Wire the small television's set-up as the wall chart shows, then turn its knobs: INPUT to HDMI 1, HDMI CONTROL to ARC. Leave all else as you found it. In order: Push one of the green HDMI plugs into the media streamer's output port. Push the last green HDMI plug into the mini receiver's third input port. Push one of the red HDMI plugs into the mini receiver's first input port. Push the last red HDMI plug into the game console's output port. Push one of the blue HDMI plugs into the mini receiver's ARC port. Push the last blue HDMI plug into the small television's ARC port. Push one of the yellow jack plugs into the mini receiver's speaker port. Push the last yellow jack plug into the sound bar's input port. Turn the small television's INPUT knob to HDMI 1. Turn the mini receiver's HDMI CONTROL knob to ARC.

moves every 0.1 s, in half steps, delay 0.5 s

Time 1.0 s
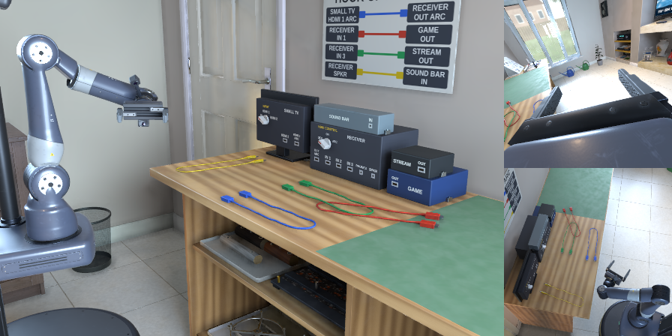C516 R424560590517507402402495482110e351514608

hold
B501498500
B504491500
B508482500
B513473500
B516466500
B519459500
B522452500
B525447500
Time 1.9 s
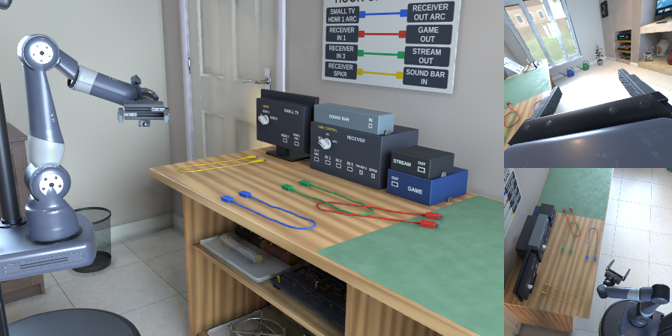C516 R426559589518507402402495482110e352514607

B527444500
B528441500
B528439500
B529438500
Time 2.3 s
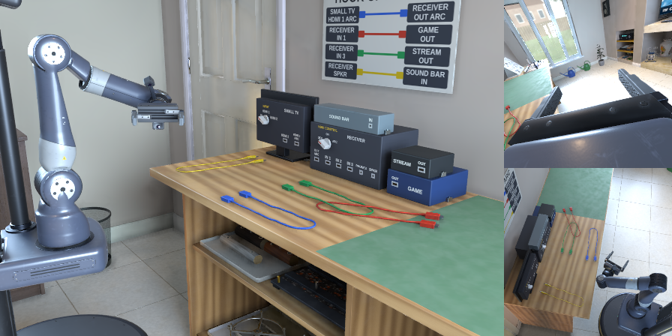C516 R439559576518507402402495482110e364514597

R501500497 B528440500
B527442500
B525447500
B523452501
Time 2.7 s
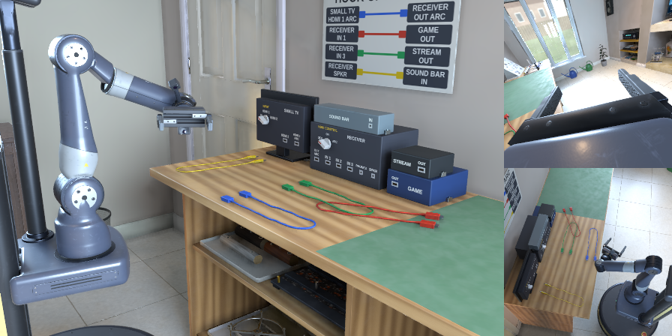C516 R461560558518507402402495482110e384514579

B521457501
B517464500
B513471500
B509479500
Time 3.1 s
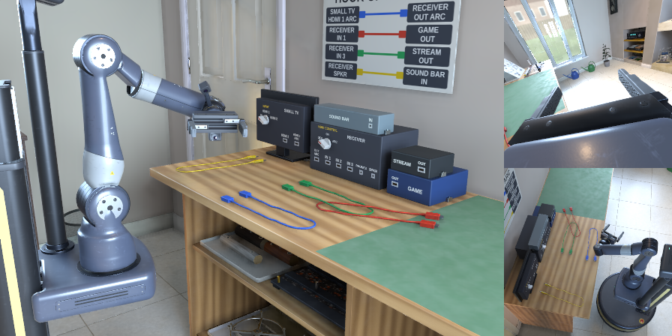C516 R482560538517507402402495482110e407514559

B505489500
hold
hold
hold
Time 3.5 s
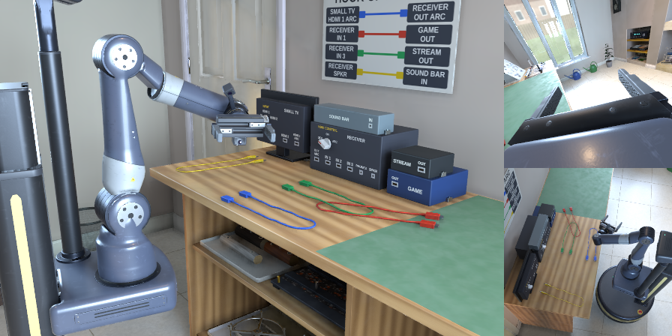C516 R497560525518507402402495482110e422514545

hold
R501500502503500501460
R503502505506500501460
R509508518513496501460
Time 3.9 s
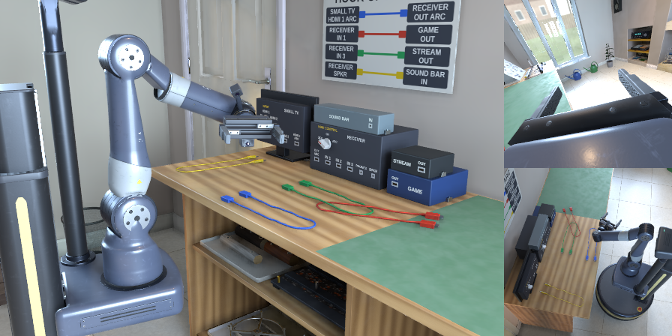C516 R501560522518507402402495482110e427514540

R515516531521494503460
R519520540528494506460
R523522547533494507460
R524524551536492508464
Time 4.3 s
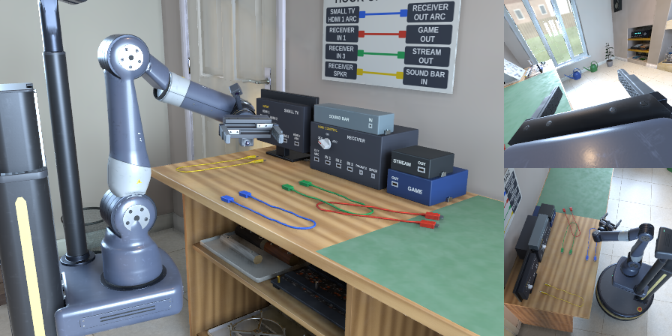C516 R501560523518509402402495482104e427514540

R524524551537492509500
R524524551537492509500
R524524551537492509500
R524524551535492510500
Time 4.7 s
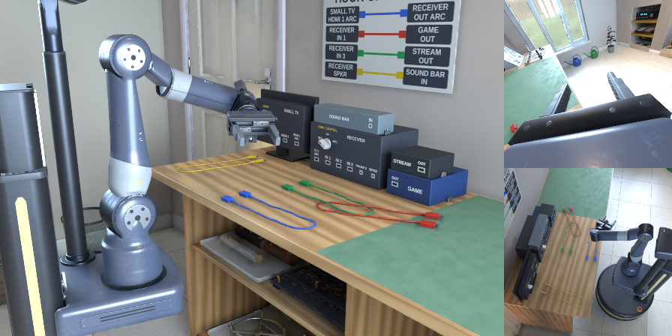C516 R504563530521526406403495477068e428514541

R524524551535490510500
R526522550535490510500
R524522551535492513500
R523524550533492514500
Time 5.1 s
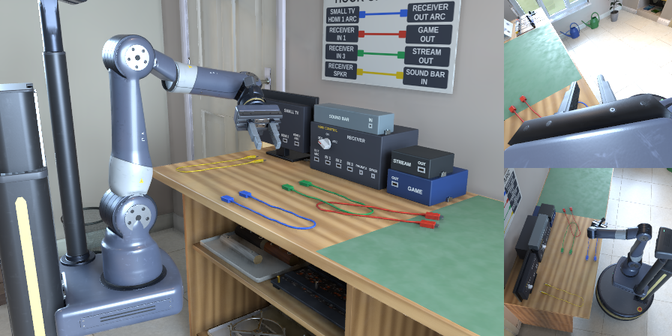C516 R509569542523552418405496470036e429514542

R524524551535492513500
R524522551536492515500
R524522551536490515500
R524522551534490516500
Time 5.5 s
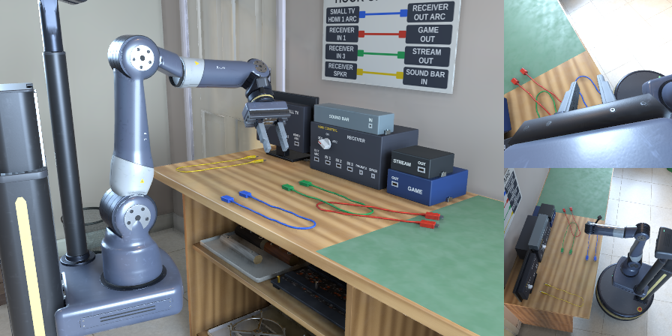C516 R515574554522574437407497463036e432515544

R524522551534492516500
R524524551534492516500
R523522550533490517500
R524522551534490519500
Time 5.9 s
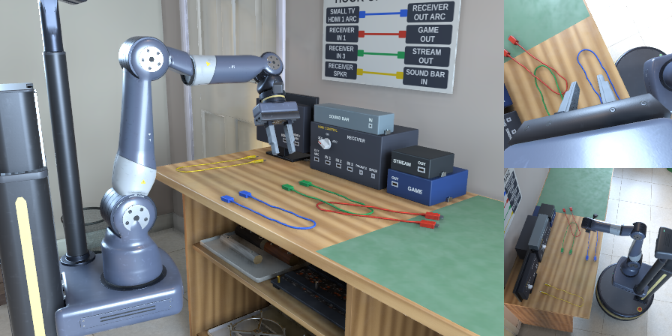C516 R520579566516590459410497457036e437516546

R523522550533492517500
R523522550532492520500
R523522550532490520500
R523522550532490520500
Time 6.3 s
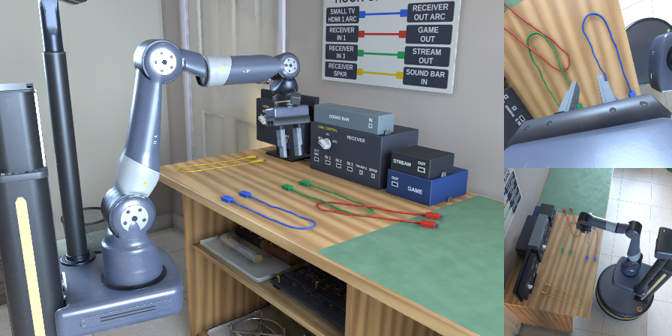C516 R525584577506599485413498450036e445517549

R524522551532492520500
R523522550530492521500
R524522549530492521500
R524522549529490522500
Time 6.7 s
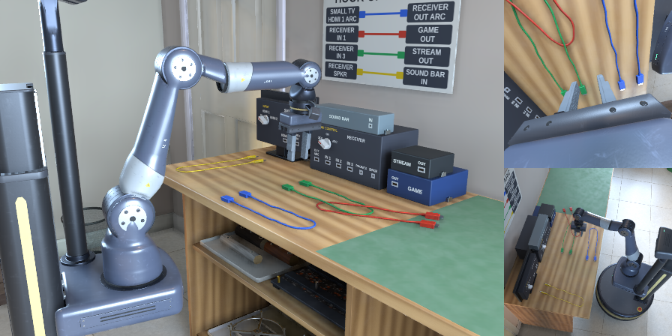C516 R531589589491599509417498444036e456521552

R523522550530490524500
R523522550530492524500
R523520547527492523500
R519516540522492519500
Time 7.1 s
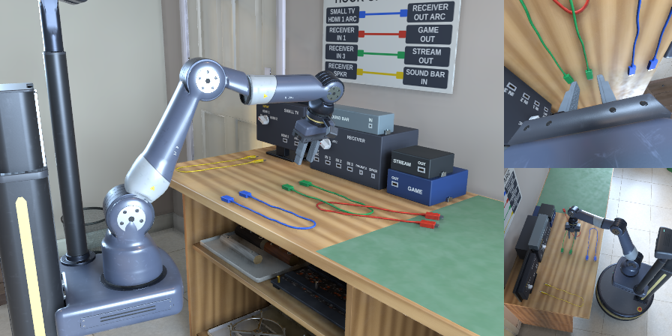C516 R536594600475592530422499438036e469529554

R512514530518494517500
R506506517511498510500
R503504508505500504500
R499498503503500501500
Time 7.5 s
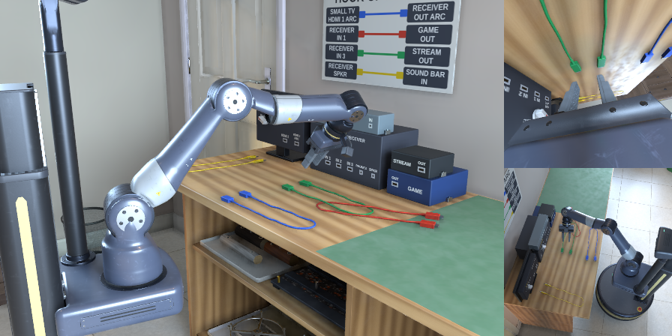C516 R542599612457577546426499432036e485541558

R500500500
hold
hold
hold
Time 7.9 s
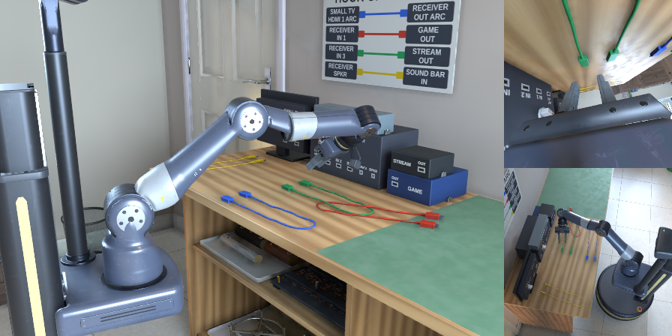C516 R544602617448567553429500430036e494554561

hold
hold
R496496498
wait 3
R497504502
R492510505
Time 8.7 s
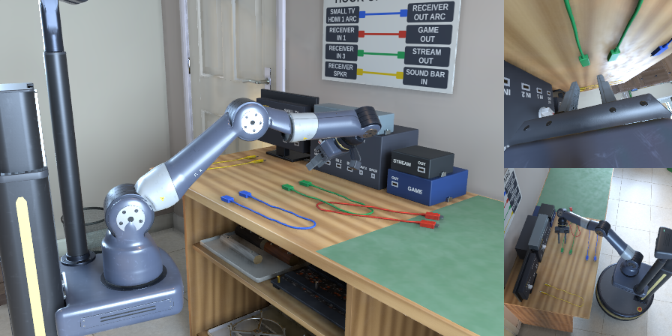C516 R544602618447566553429500430036e495554561

R484524513500502500500
R478538521500504500500
R478542521500504500500
R480540518
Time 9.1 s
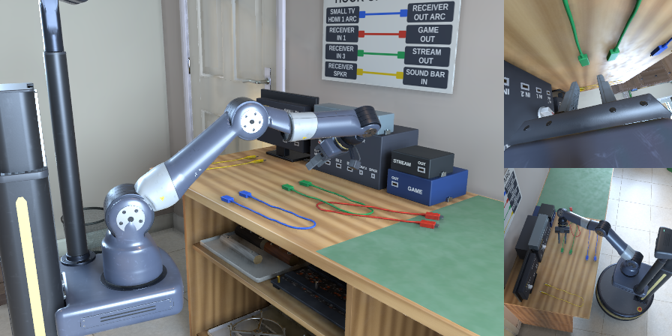C516 R544602618447566553429500430036e495554561

R488532510500502500500
R492526505
R494516502
R497508502
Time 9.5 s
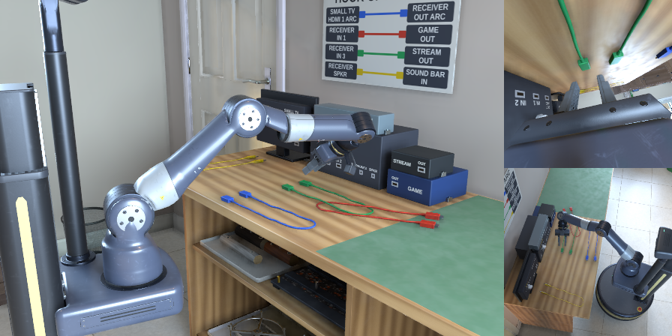C516 R541607621448566554428500431036e493552562

hold
hold
R499498498500500500464
hold
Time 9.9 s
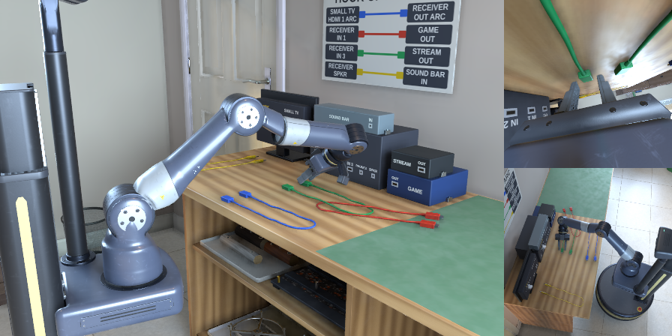C516 R538615624449566555427500432036e492552563

hold
hold
hold
hold
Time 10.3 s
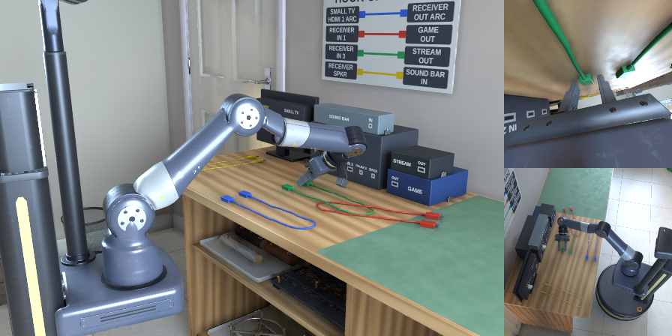C516 R538616624449566555427500432036e492552564

hold
hold
R501496497
R501490497
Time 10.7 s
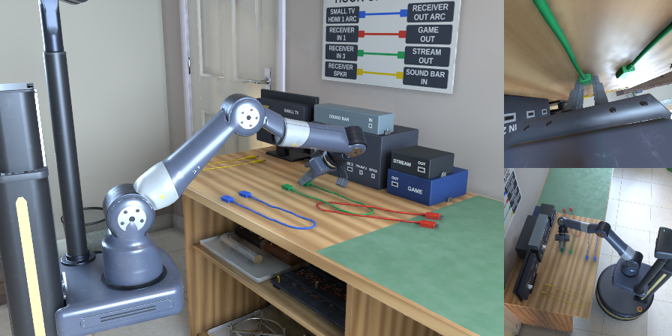C516 R538616624449566555427500432020e492552564

R502476496502504499500
R506462494502508499500
R513456487500516500500
R522456479500526500500
R531466470500532500500
R541476464500536500500
R546482461500536500500
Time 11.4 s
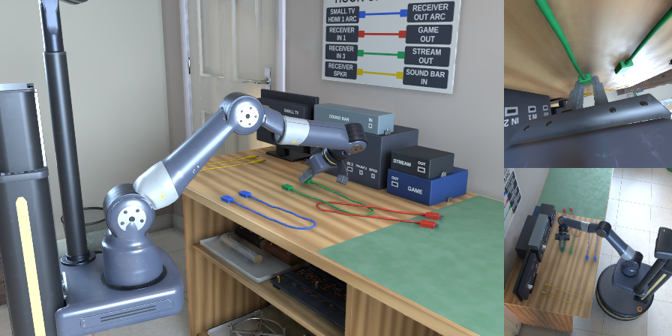C516 R539613624450566556425500433020e492551563

R550484456500538500500
R547486455499538498500
R545486456499538498500
R548486457500538500500
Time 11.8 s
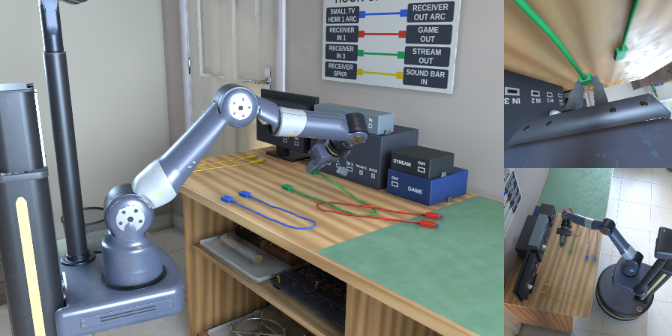C516 R545605619462566565414500450020e488545558

R548488457500536500500
R550484456502538499500
R547484455502538499500
R549486454499538498500
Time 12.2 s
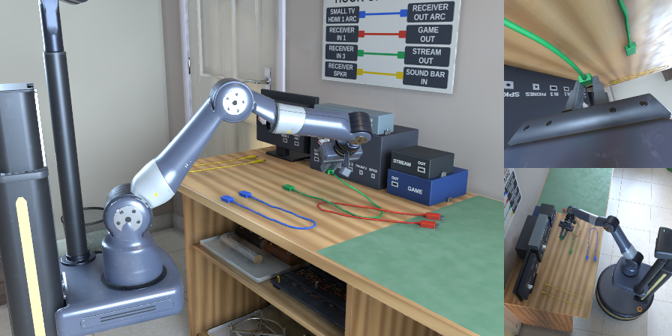C516 R556602609482566573403500477020e486541551

R548486457499538498500
R548488457500538500500
R548486457500536500500
R548484457500538500500
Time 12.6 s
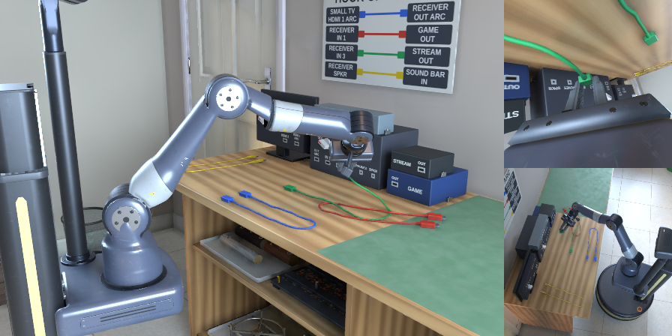C516 R567599600504566575400499505020e484538546

R547486455500538500500
R549488454500538500500
R548486457499538498500
R548486457499538498500
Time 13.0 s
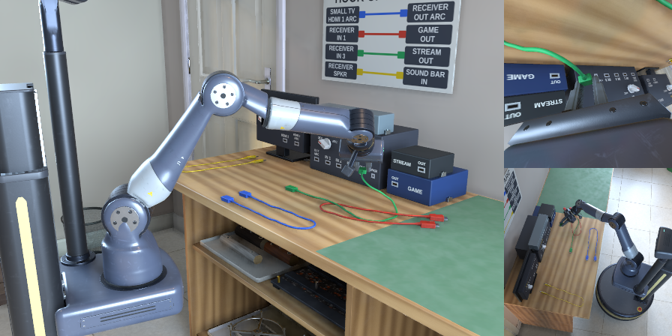C516 R578597590525566571406499534020e482536543

R547486458500536500500
R548492464500530500500
R547496477500524500500
R540500495500516500500
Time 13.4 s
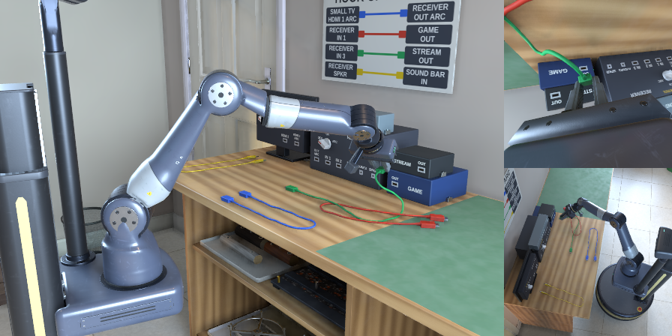C516 R589594580544566561419499559020e481535541

R532504508499508498500
R518504510
R506502506
R501498502
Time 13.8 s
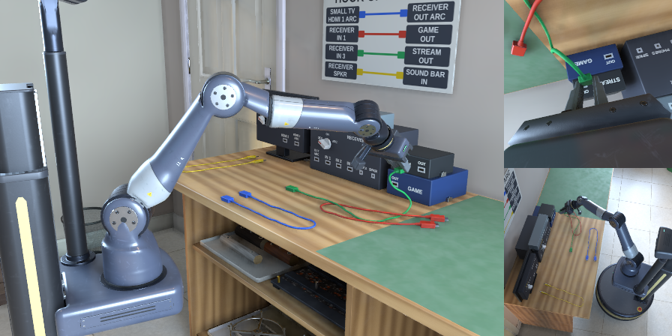C516 R600592572557566548436499577020e482536540

hold
hold
hold
hold
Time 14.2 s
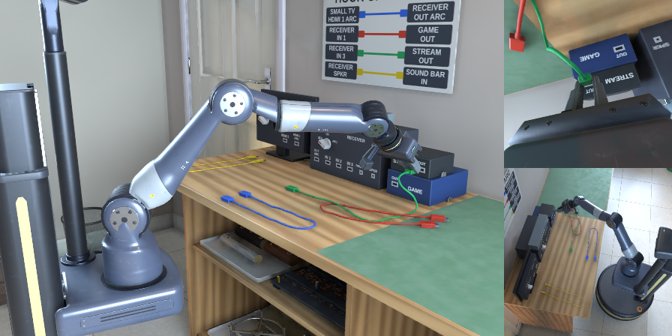C516 R606593573560566544441500581020e487540542

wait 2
R496502498500502500500
R495504496500504500500
R494504494500504500500
R497502495500504500500
R498500497
hold
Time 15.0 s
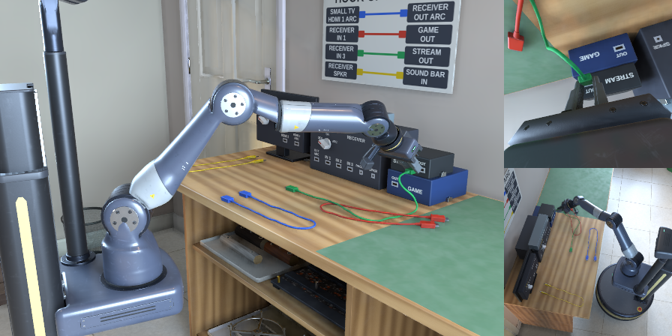C516 R606593573560566545441500581020e487541542

R497498499
hold
hold
R503496501
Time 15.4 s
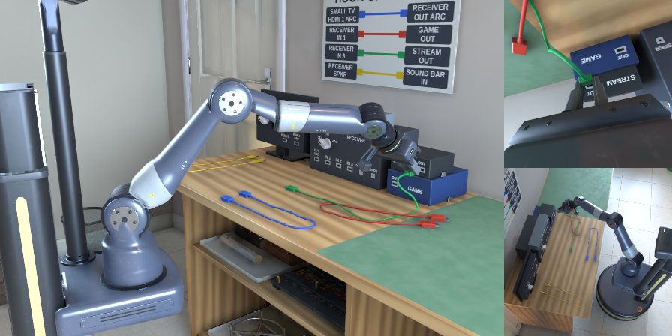C516 R606594572561566543443500582020e486540542

R505496504
R509498506
R510496508
R510496508
R509496506502500499500
R512498507
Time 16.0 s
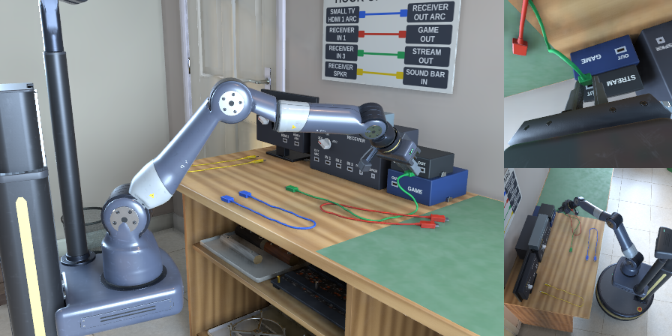C516 R606594573562566543443500582020e486540542

R513500508
R518502512
R524504518
R526506519
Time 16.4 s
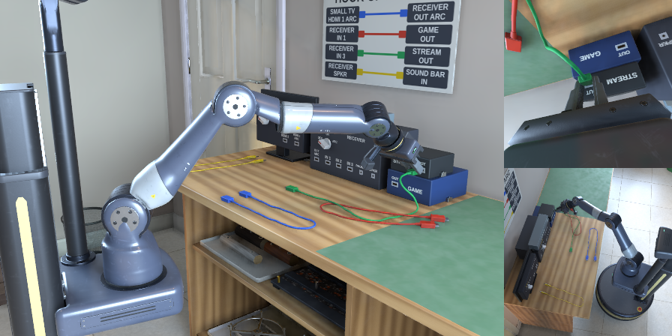C516 R608594574561566543443500582020e488542543

R529506519
hold
hold
R513504508
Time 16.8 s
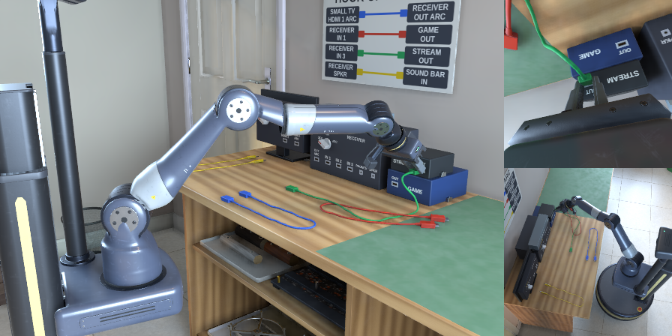C516 R610594575560567543443499582020e491545543

R504500502
R500500500
R497498499
R497498499
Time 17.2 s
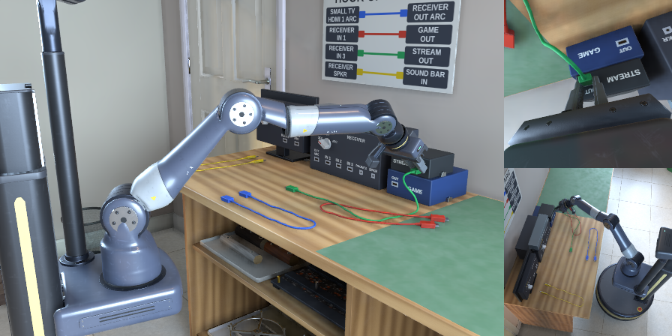C516 R611594576560568543443499582020e492547544

hold
hold
hold
hold
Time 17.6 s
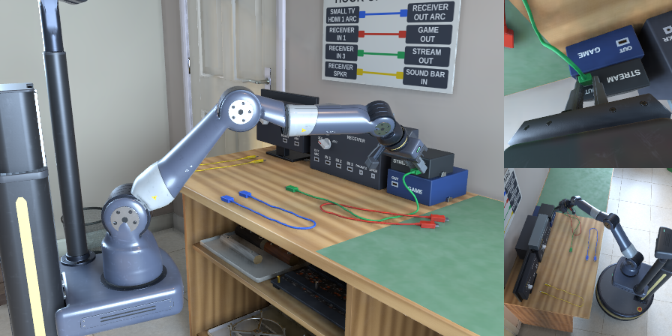C516 R611594576561566543443499582020e491545544

R494498499
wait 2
R493498497498500501513
hold
R496496498
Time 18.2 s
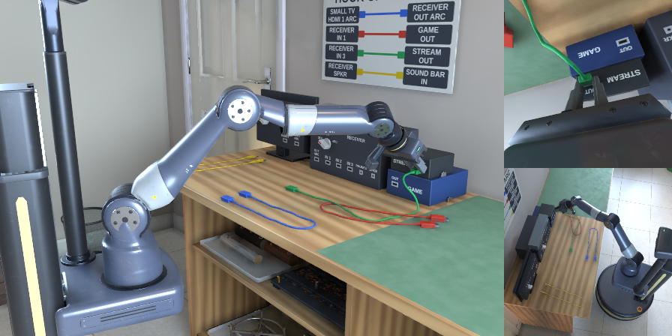C516 R611594576562566543443499582020e491545544

hold
hold
hold
hold
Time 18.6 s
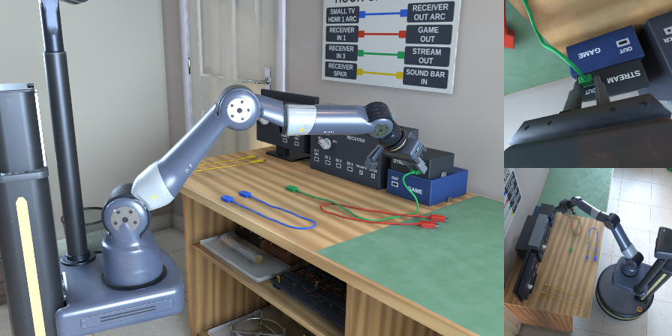C516 R610594576562566543444500583028e490544544

hold
R500498500
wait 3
R496496498
R492494495
R480490487502498499500
